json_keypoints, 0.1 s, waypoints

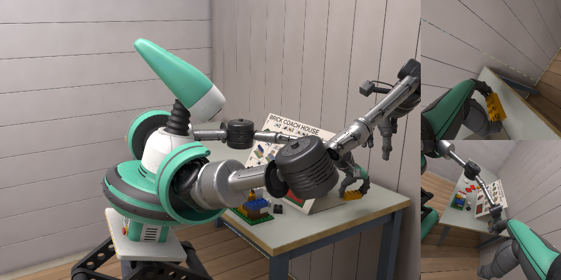R 524 -310 1108, 0 1 -100, 27 96 1, 77, tips 15 1 124, 24 93 125, 6 92 125, -10 40 66, -22 39 59. L 701 -40 839, 3 32 -95, -100 8 0, 58, tips 15 -11 124, 24 -84 125, 7 -84 125, -10 -42 57, -22 -42 51. Base. Camera -194 -1045 1426, 34 89 -30, 93 -36 -1
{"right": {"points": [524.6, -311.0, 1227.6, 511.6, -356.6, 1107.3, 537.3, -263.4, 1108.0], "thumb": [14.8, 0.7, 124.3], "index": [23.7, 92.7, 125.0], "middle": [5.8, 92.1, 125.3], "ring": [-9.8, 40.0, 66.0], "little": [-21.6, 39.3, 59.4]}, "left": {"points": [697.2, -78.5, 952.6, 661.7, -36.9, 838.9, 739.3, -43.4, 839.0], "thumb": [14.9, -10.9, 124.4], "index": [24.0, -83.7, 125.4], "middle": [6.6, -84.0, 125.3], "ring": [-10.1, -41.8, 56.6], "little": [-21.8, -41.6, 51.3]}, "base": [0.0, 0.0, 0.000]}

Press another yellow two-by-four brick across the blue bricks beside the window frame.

{"right": {"points": [524.8, -310.9, 1227.6, 511.5, -356.9, 1107.3, 537.1, -263.3, 1107.8], "thumb": [14.9, 0.8, 124.4], "index": [23.6, 93.6, 124.9], "middle": [5.7, 92.0, 125.3], "ring": [-9.9, 40.2, 65.7], "little": [-21.0, 39.6, 58.6]}, "left": {"points": [651.0, -108.2, 1021.6, 621.2, -68.4, 908.0, 683.6, -71.1, 907.9], "thumb": [16.9, -45.5, 116.4], "index": [22.4, -66.4, 123.4], "middle": [5.6, -66.5, 121.3], "ring": [-10.0, -42.7, 55.7], "little": [-21.2, -41.0, 51.7]}, "base": [-0.4, -0.2, 0.000]}
